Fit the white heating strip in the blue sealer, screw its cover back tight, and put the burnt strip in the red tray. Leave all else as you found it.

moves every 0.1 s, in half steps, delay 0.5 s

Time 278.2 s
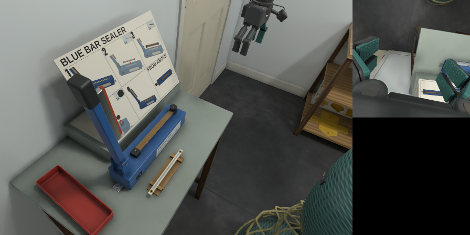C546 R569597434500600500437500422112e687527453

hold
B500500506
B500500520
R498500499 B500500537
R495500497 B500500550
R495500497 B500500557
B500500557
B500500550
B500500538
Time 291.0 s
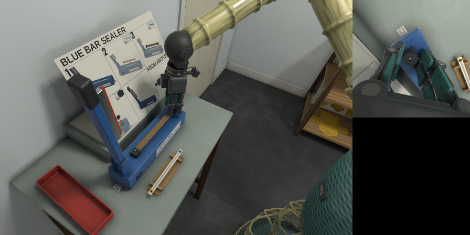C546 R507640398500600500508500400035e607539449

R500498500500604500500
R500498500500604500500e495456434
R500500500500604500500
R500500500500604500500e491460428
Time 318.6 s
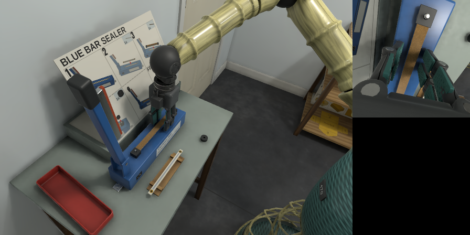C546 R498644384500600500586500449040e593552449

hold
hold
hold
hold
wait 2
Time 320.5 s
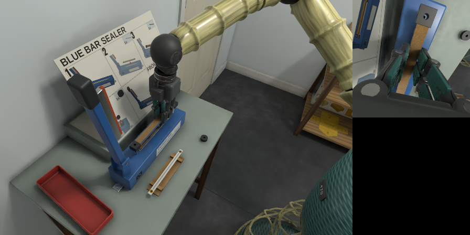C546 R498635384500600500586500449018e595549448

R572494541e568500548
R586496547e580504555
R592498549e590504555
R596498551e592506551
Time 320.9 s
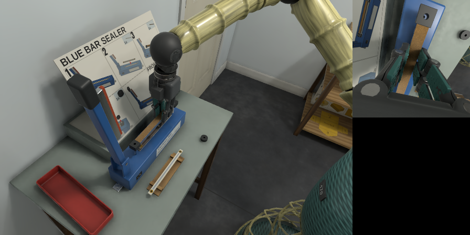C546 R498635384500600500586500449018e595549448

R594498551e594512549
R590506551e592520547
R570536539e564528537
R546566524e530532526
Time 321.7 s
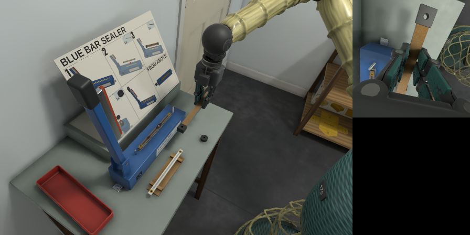C546 R535636404499600499586501449018e630551469

R500530500e490512502
R500522500e494508502
Re498506502
R498500496
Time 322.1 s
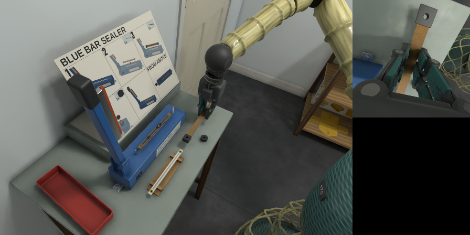C546 R539654406501600500586499449018e632558473

hold
R500500498
hold
hold
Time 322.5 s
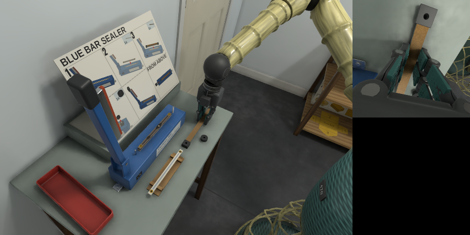C546 R539660406500600500586500449018e629561473

R500500500500500500517
hold
hold
hold
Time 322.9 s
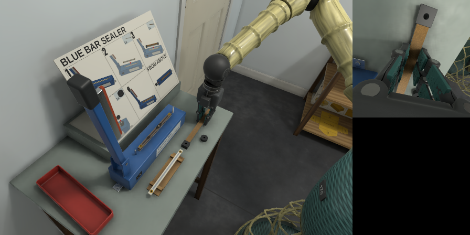C546 R539660405500600500586500449018e629561473

R500486500
R500464500
R500438500
R500420498e524474494
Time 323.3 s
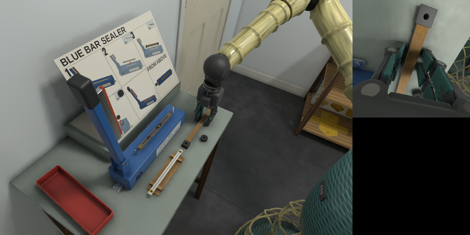C546 R539660406500600500586500449036e629561473

R492410494e514470488
R478410486e496464480
R458428472e468464470
R434454457e436468459
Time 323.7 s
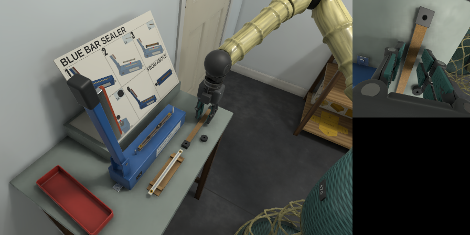C546 R539655406500600500586500449036e630560473

R420480451e418476455
R416494447e412484453
R416500447e412490451
R416502447e416494449
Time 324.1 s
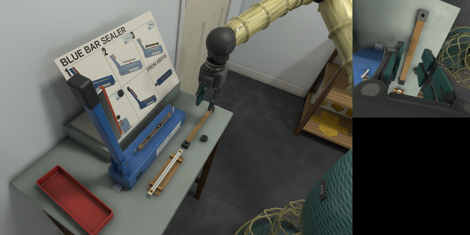C546 R536636404500600500586500449035e633553471

R418502447e420498449
R420502449e422502449
R432506455e434506456
R448510468e452508466
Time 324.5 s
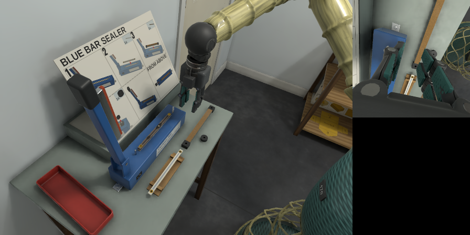C546 R519631393501600500586499449035e617547461

R468510482e472506480
Re490502494
hold
hold
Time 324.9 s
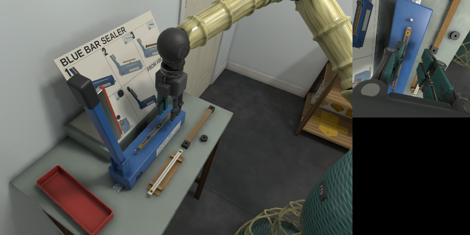C546 R501631382501600500586499449035e599546449

hold
hold
R504504508486500510500
R508510516470500518500
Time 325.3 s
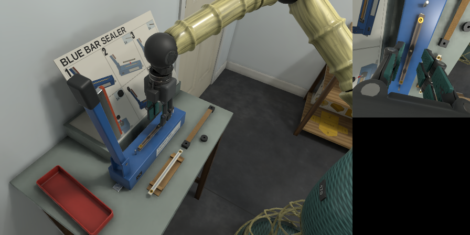C546 R495633379500600500586500449035e591548444

R512510524466500520500
R510510518468500518500e559560576
R508508510470500518500e553564568
R508510514472500516500
R506512514478500512500
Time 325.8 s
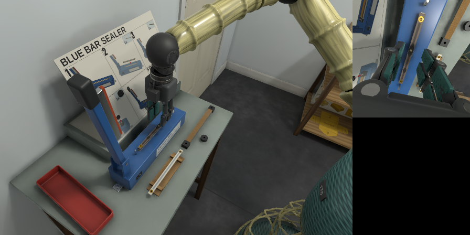C546 R495633379497600496586500449035e594549447

R504518508484500510500
R502524502
R502524500496500502500
R500516498498500500500
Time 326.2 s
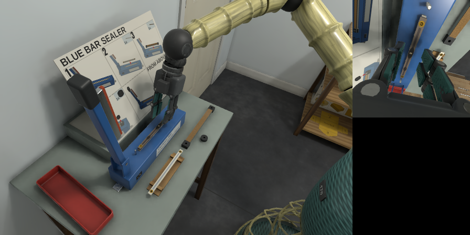C546 R497636383483595472586500449035e606561463

hold
hold
hold
R500500500500500500464
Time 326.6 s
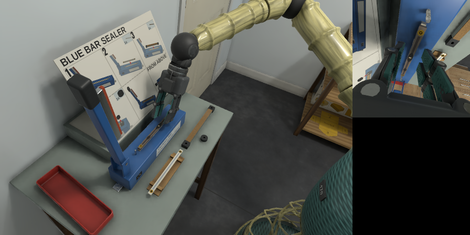C546 R499640385477589462586501449035e612569470

R500500498
hold
hold
hold
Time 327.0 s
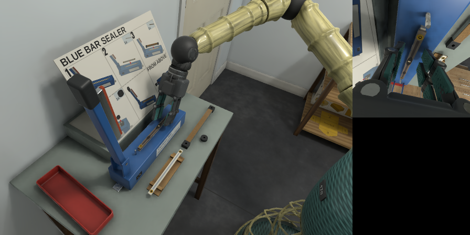C546 R499642385477589461586500449035e612570470

hold
R500492500
R500478500
R500466500
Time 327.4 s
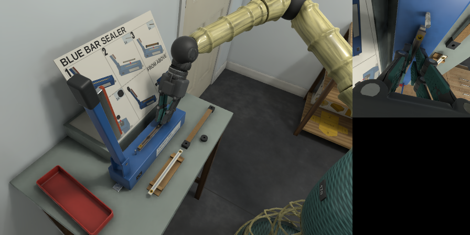C546 R499642385477589461586500449011e612570470

R500456500e506488498
R500462500e504492498
R500482500
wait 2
R512500476500506500500
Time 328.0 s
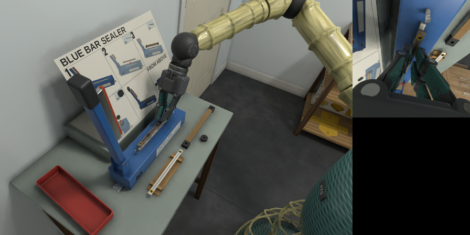C546 R499638385477589461586500449011e613568470

R524498450500514500500
R535496428502518500500e498458480
R543498416500522500500e494450472
R545498410500524500500e492438462
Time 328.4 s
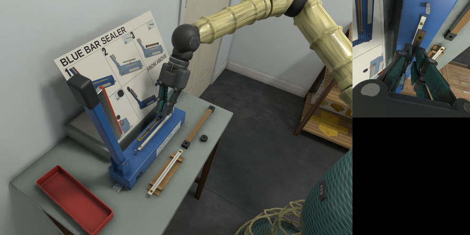C546 R499633385477589461586500449011e613567470

R545498406500526498500e484430450
R537498402500528498500e475422436
R521498402500530500500e465416418
R499498402500538500500e453408394
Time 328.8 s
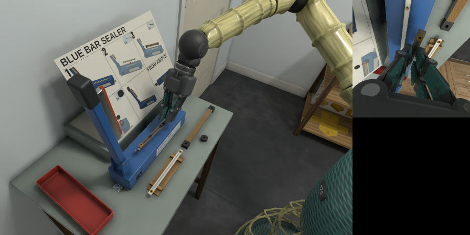C546 R503632375473589463581500442011e613561467

R479500406500546498500e445408372
R457500416500550500500e441418360
R441502428500552500500
R424500435498552500500
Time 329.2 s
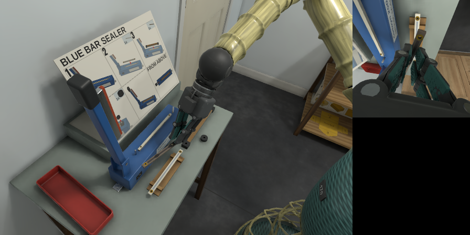C546 R512632355466589470568500426011e610545456

R416502441500550502500e441474368
R412502445500546502500
R408502445500546502500
R406506451500546502500e443514386
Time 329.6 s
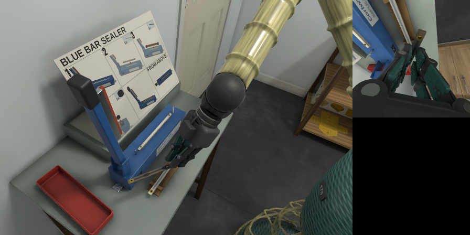C546 R508632334459589483540501408011e597526428

R404510457500548502500e439530392
R402518471500548502500e441540400
R402524479500548502500e439550406
R404530493500546502500e441560420
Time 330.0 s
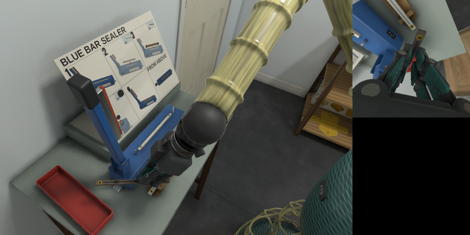C546 R490633321455589499503500400011e584520399

R410538505500542502500e445566434
R434544510500528502500
R464544506500514502500
R486528504
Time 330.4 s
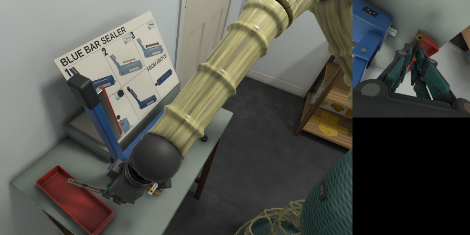C546 R469635312458589515467500405011e570526375

hold
R500500506
hold
hold
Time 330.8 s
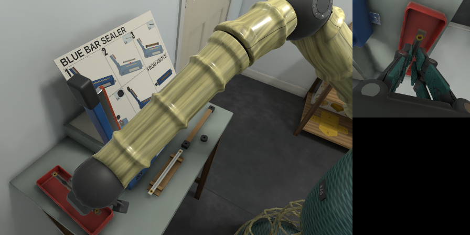C546 R451643311464589527441500419011e558539360

hold
R496516502500498500500
R494532504500494500500
R496538504e486522508
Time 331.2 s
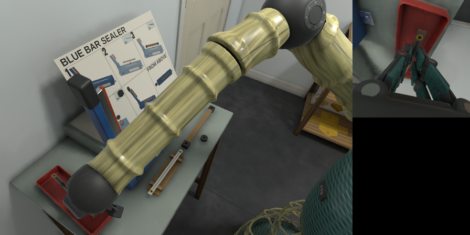C546 R449647312463589527439500420011e557542359

R500532502500498500500e484526518
R500524500e484524520
R500518500e488520516
R500510498e494512508
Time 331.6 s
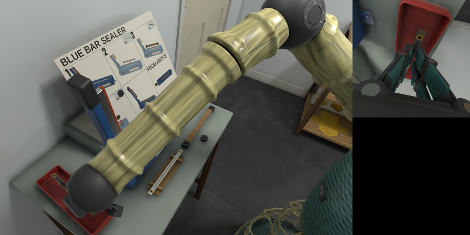C546 R449648312463589527440500420011e556543359

hold
hold
hold
R500500500500500500517
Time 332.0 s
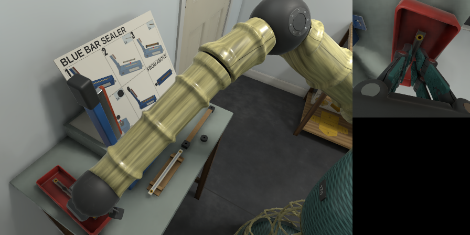C546 R448656313463589526442500419011e553548362

hold
hold
hold
R500488500
R500464500
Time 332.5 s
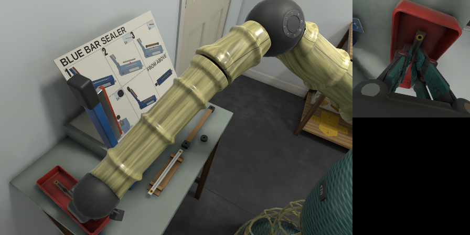C546 R448657313463589526442500419011e552549363

R510440500500496500500
R524428496498490498500e526460530
R548440492496476494500e530460554
R576466491496460488500e533462576
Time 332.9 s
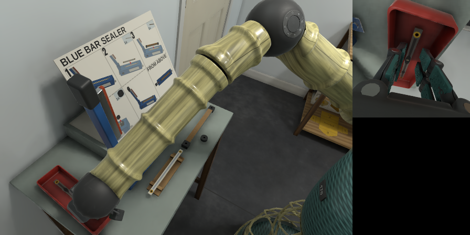C546 R448657313463589526442500419028e552549363

R596484495494448486500e533472596
R600490503494442484500e533486610
R598494519496438482500e529504618
R592496533498436480500e527520624
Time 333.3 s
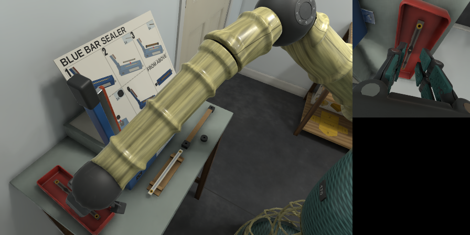C546 R450645312462589524445500417028e556543366

R586496551500436480500e525532626
R577500567502436480500e527542624
R567502579504438480500e529544612
R561506584506444482500e533542602
